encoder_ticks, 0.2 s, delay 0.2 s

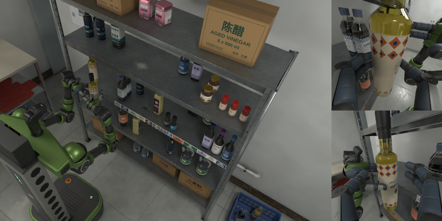R joints -6 51 138 77 -92 98, 499 13 1149, 74 67 0, 67 -74 1, 82, tips 0 -50 145, 12 48 146, -12 48 146. L joints 8 53 114 114 -105 86, 532 52 1097, 37 -91 -21, -93 -38 0, 52, tips 0 34 144, 12 -35 146, -12 -35 146. Torso joints 272. Base. Camera -388 -1023 2442, 60 31 -74, 53 -84 8
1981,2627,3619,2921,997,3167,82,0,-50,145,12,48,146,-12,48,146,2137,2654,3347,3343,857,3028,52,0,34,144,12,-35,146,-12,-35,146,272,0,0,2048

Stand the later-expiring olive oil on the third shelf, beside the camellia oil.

1939,2624,3565,2876,1011,3109,82,0,-50,145,12,49,146,-12,49,146,2138,2655,3347,3344,858,3028,37,0,-5,129,12,-2,136,-12,-1,136,272,0,0,2048
